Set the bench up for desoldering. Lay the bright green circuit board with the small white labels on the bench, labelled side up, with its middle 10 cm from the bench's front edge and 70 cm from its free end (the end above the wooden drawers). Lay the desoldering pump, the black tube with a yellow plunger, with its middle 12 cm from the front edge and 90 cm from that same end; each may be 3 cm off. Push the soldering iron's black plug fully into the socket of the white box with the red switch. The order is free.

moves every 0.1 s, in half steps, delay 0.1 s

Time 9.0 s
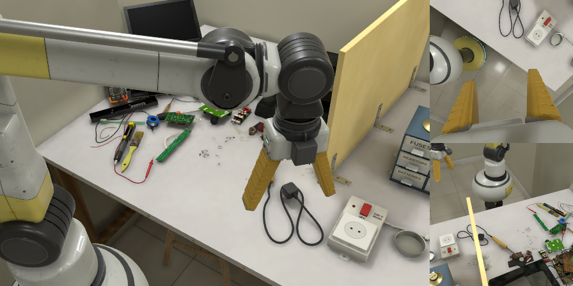C541 R524637369500600500598500519111e414557370

hold
R494504508
R483508520500502500493
R465518541500504500500
R445530566500504500487
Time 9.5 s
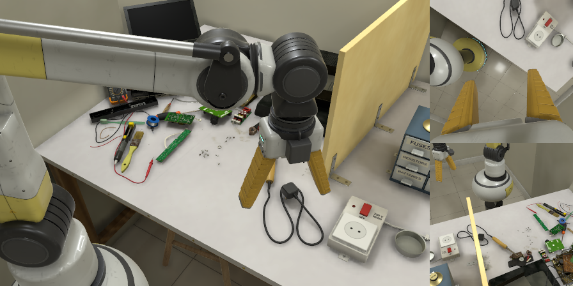C541 R522638373500600500598500518104e413557370

R429538584500506500500
R419542594502508501493
R417542593502508501500
R417544598502506501493
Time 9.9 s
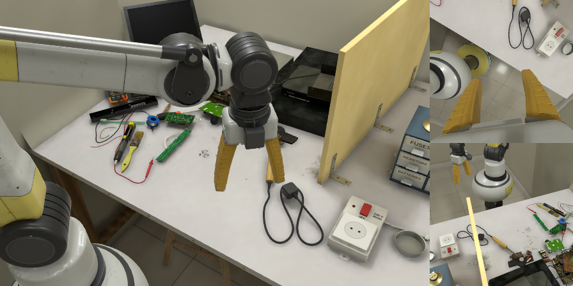C541 R506647391500600499599500513090e402557369

R417544598502506501500
R417546598503508502493
R417544598503508502500
R417544598503508502494
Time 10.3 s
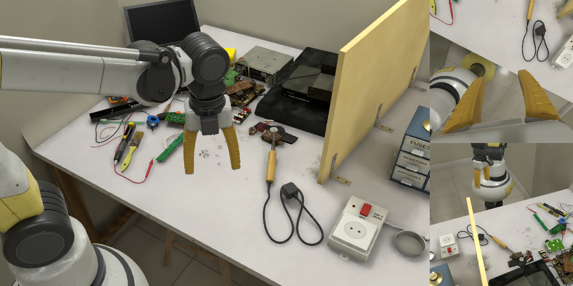C541 R488656412501600499600499508077e395558363

R419544597503506502500
R419544597503506502493
R417544598503508502500
R415544599503508502493
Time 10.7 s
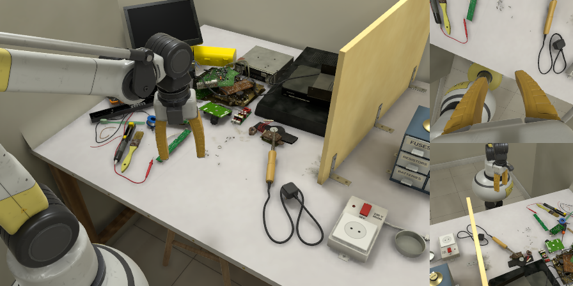C541 R470666432501600499600499503065e400558361

R418544599503508502500
R418544599502508504493
R417544600502506504500
R418542599503506502493
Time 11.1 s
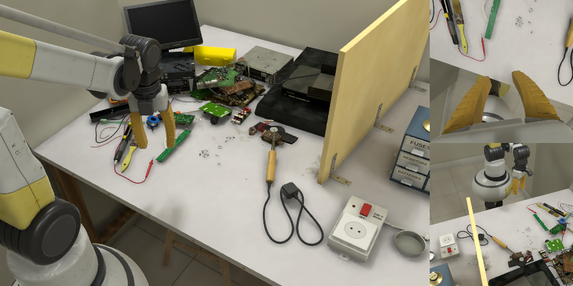C541 R452676454501600498600499497051e409557370

R418542599503508502500
R417544600503508502493
R418544599502506504500
R418544599502506504494
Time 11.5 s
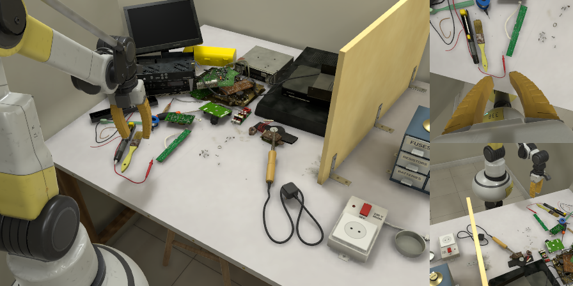C541 R434685474502600499600498492039e414559389

R422550597503508502500
R430556585503508502500
R452552556
R479544529
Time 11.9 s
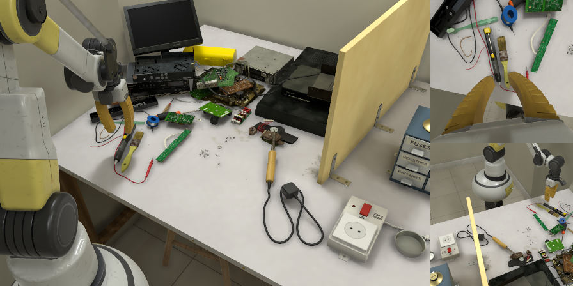C541 R418696493501600500599499487033e412565409

R496528509
R499514502
hold
hold
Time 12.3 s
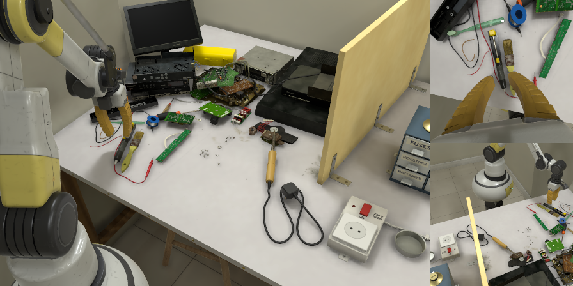C541 R417702495500600500599500486033e412569416

R502500501
hold
hold
R500502500500500500497
R497512498
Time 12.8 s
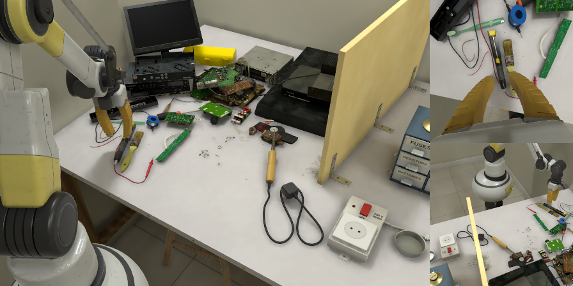C541 R417702495500600500599500486033e412569416

R496526495500500500495
R496544495
R496552495
R497546498
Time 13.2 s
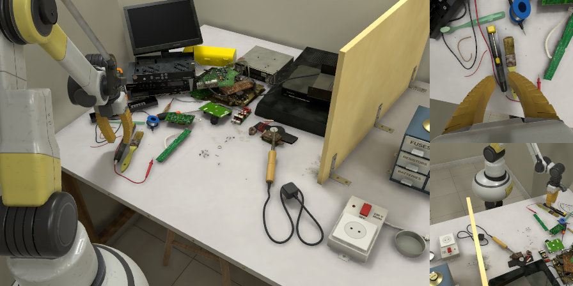C541 R416709494500600501599500486029e412571420

R498534499
R493518500
R486508502
R483504503
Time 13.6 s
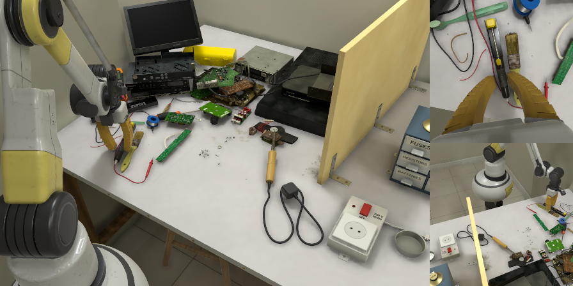C541 R415715494500600500599500486029e412575426

R486506502
R492508501
R497508500
hold
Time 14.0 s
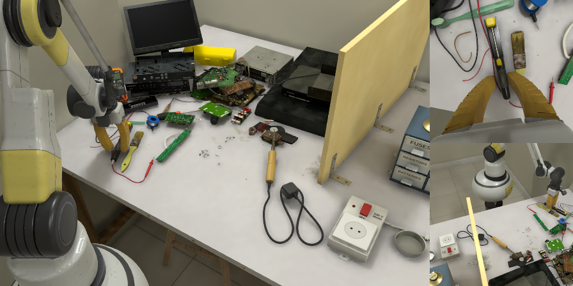C541 R412716494500600500599500486029e411576427

R500502500
R500500500500500500471
hold
hold
hold
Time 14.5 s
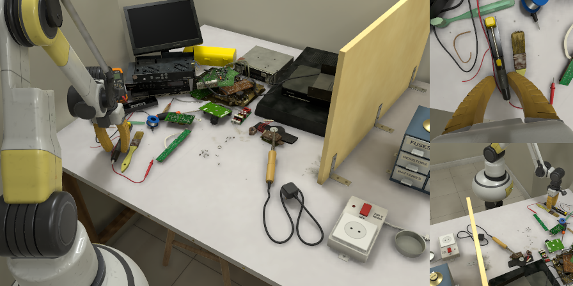C541 R412717494500600500599500486029e411576427

hold
hold
R500500500
R500490500
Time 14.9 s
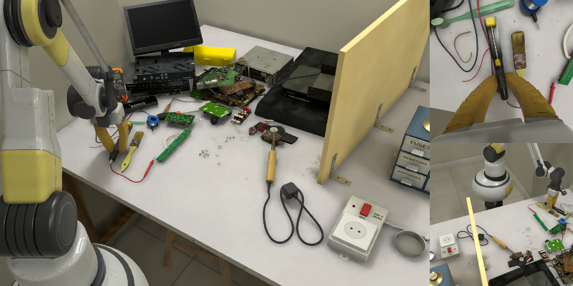C541 R412716494500600500599500486017e411576427

R500474500
R500450500
R500436500
R498444499
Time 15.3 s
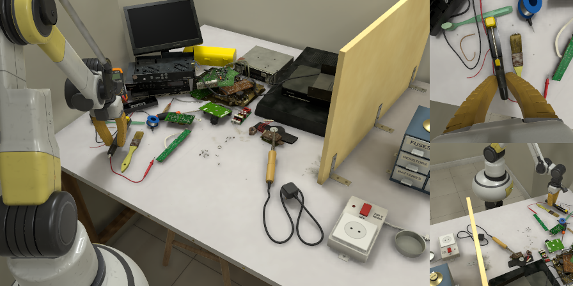C541 R412709494500600500599500486017e411573423

R500464500
R500482500
R500494500
hold
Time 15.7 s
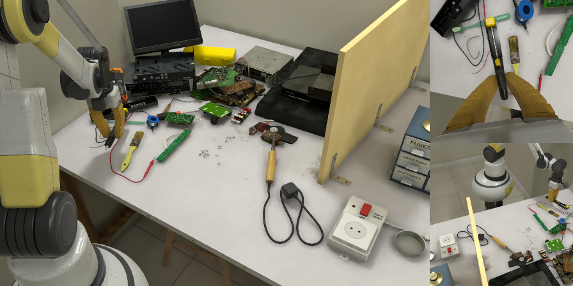C541 R412702494500600500599500486017e410569416

hold
R510500490
R524500478
R545498456
R561498440
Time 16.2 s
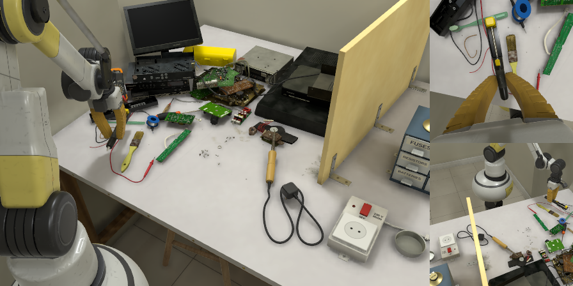C541 R415702492500600500599500486017e411568415

R569498432
R576498427
R579496426
R576496427
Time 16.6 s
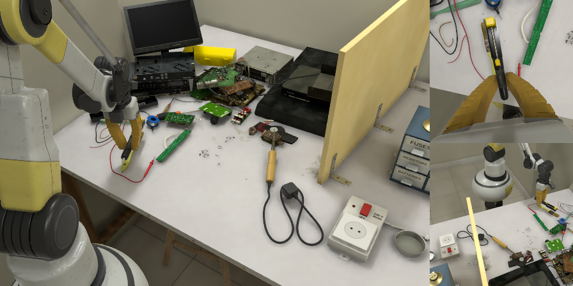C541 R429701478499600501599501487017e416564406

R576498427
R576498427
R575500428
R572508431
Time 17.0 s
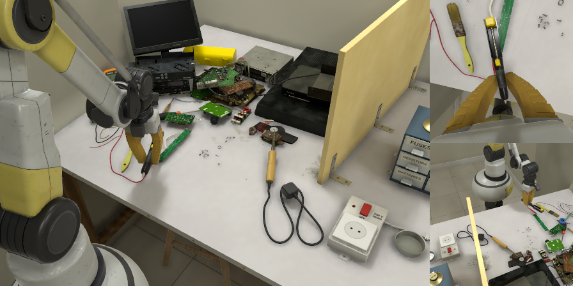C541 R445701462499600501599501486017e420561398

R551534450
R530558472
R514560491
R504548498
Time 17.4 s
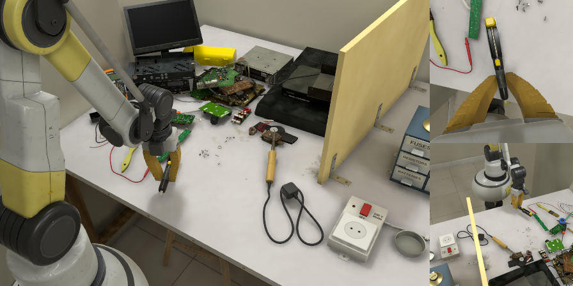C541 R457708451500600501599500486017e427563400

R500534500
R500522500499500502527
R500512500
R500504500500500500500
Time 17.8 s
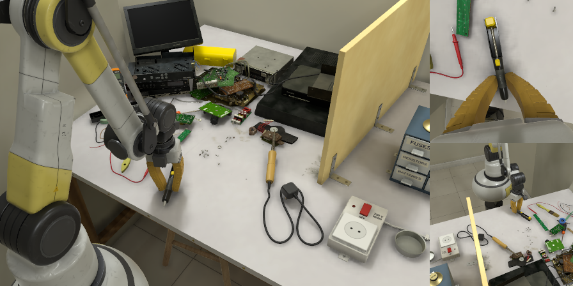C541 R457716451500600500599500486017e432568409

hold
hold
hold
hold
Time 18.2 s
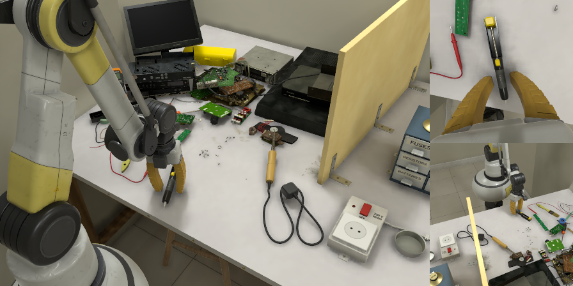C541 R457717451500600500599500486040e433568409

hold
R500484500
R500464500
R499436502
R502416507500500500505
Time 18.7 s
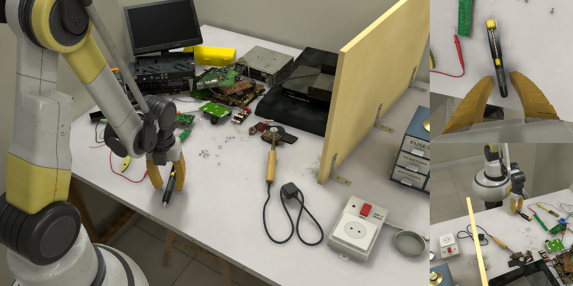C541 R457713451500600500599500486040e430566405

R510416530500504500500
R522430558501510498514
R532458585501514498500
R537484599501516498518
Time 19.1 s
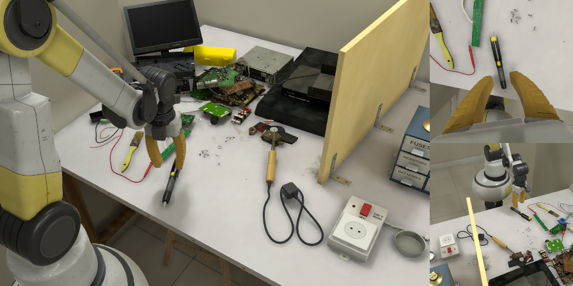C541 R459696457500600500599500483045e422560393

R539496605500518500500
R538498604502518501508
R539498603503518500500
R539500605503518500509
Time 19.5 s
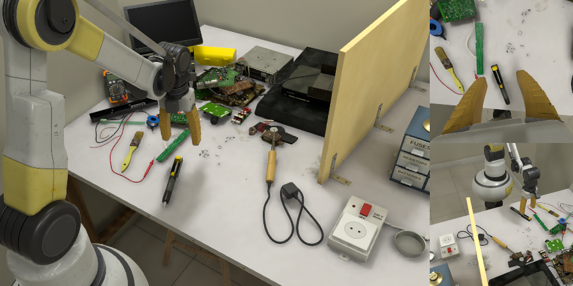C541 R467693479499600499596500471072e428565405

R538500607503518500500
R539498603501518498508
R539498603501518498500
R538500604503518500509
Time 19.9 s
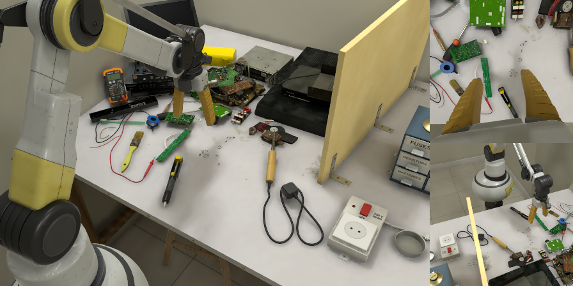C541 R476692501499600499591500458090e434574419

R539498605504518498500
R537500601504516498507
R535512595503516500500
R530524581503514500500
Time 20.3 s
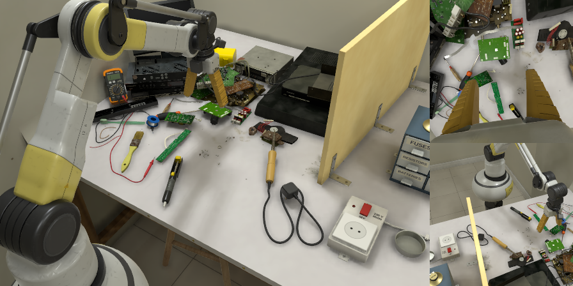C541 R484692523500600499585500447107e440587433

R519530549
R507530520
R502520504
R500510503501502498500
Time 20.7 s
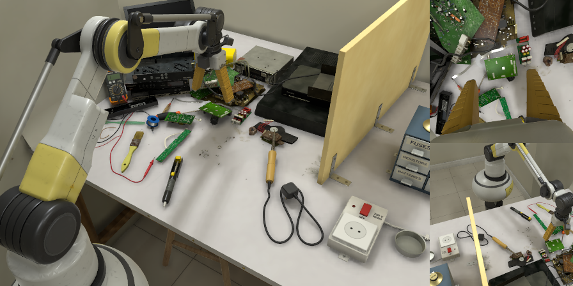C541 R488698534500600499581500442107e443599441

hold
hold
hold
hold
hold
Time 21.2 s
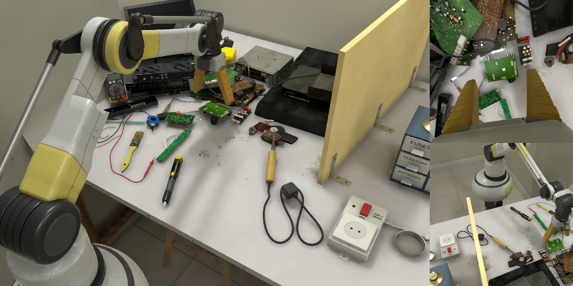C541 R488699535500600500581500441107e443599441

R501512498
R501526498
R501540498
R502548497
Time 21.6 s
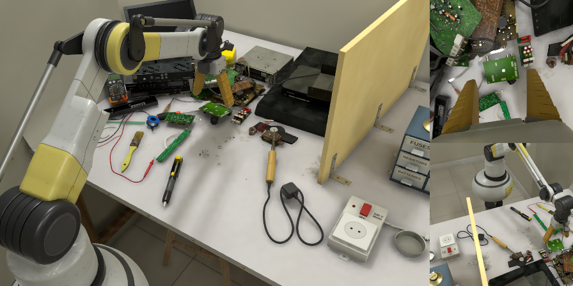C541 R488703535500600500581500441107e443600442

R501546498
R502540501
R500534500
R501526498
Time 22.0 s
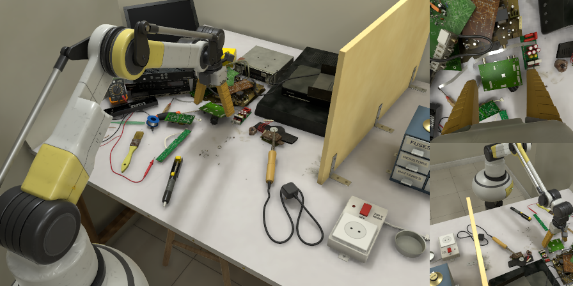C541 R489712534500600500581500441107e445604444

R500514500
R500504500
hold
R500500500500500500473
hold
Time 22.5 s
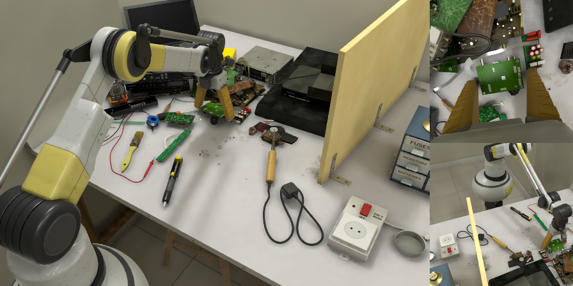C541 R489715534500600500581500441107e445606445

hold
hold
hold
hold
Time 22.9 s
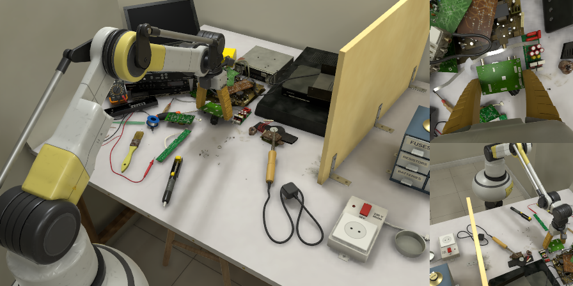C541 R489715534500600500581500441092e445606445

R500496500
R500486500
R500470500
R500446500
